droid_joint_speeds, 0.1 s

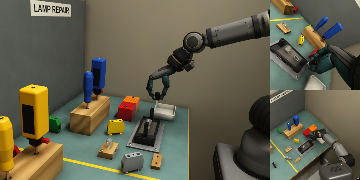R joints -26 -20 -43 128 -4 35 -17, 399 -94 122, -6 0 -100, 100 1 -6, 12, tips 12 26 104, 21 50 105, 5 51 105. Torso joints 478. Base. Camera 326 652 385, 19 -93 -32, -97 -23 9

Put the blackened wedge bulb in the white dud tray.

[-0.28, 0.42, -0.91, -0.49, 0.42, 0.45, -0.87, 0.99, 0.000, 0.000, 0.000, -0.005, 0.008, 0.009, 0.000, 0.000, 0.000, 0.000, 0.000, 0.000, 0.00]
